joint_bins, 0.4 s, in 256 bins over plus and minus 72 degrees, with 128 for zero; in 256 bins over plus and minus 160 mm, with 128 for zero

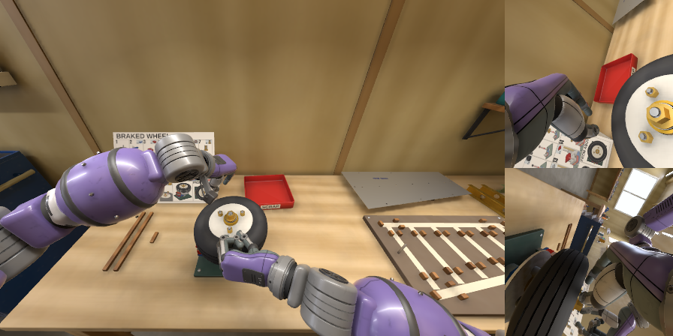R joints 49 43 -64 138 3 -33 -42, 402 46 994, 92 31 -24, -32 95 0, 7, tips 15 31 125, 15 63 125, 7 43 74, -10 40 66. L joints 89 41 -64 115 40 -75 21, 555 94 1029, 33 23 -92, -75 65 -11, 9, tips 15 -30 125, 15 -64 125, 6 -44 74, -10 -40 66. Torso joints 454. Base. Head 0 34. Camera 165 0 1358, 83 0 -56, 0 -100 0

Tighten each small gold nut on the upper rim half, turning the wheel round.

127 125 129 126 127 128 129 19 128 128 128 128 128 128 128 128 128 128 128 128 128 128 128 128 128 128 128 24 128 128 128 128 128 128 128 128 128 128 128 128 128 128 128 128 128 128
